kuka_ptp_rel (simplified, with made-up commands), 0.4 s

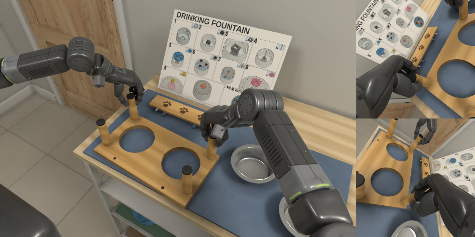R joints 83 49 -76 93 100 -63 -30, 520 -164 104, -1 -1 -100, 35 94 -1, 17, tips 13 31 123, 22 64 125, 4 61 124, -13 59 121, -27 61 109. L joints 78 45 -70 103 67 -66 21, 537 138 103, -1 1 -100, -82 57 1, 17, tips 16 -32 124, 22 -65 125, 4 -63 125, -13 -59 122, -28 -61 109. Torso joints 239. Base. Camera 64 -334 681, 59 37 -71, 51 -86 -2

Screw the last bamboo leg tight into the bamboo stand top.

R: PTP_REL {A1 2.45, A2 1.75, A3 -4.39, A4 14.08, A5 -31.35, A6 -1.26, A7 57.48}
R: GRIP(2.8)
R: SET_thumb({thumb_x -0.4, thumb_y -14.7, thumb_z 6.8})
R: SET_index({index_x 0.1, index_y 8.9, index_z 3.7})
R: SET_middle({middle_x 0.5, middle_y 4.8, middle_z 1.4})
L: PTP_REL {A1 0.91, A2 -4.85, A3 2.37, A4 -16.59, A5 27.39, A6 -6.32, A7 -52.48}
L: GRIP(3.4)
L: SET_thumb({thumb_x -1.7, thumb_y 14.4, thumb_z 6.3})
L: SET_index({index_x 0.0, index_y -8.0, index_z 3.0})
L: SET_middle({middle_x 0.4, middle_y -3.8, middle_z 1.6})
SET_torso({t1 -0.9})
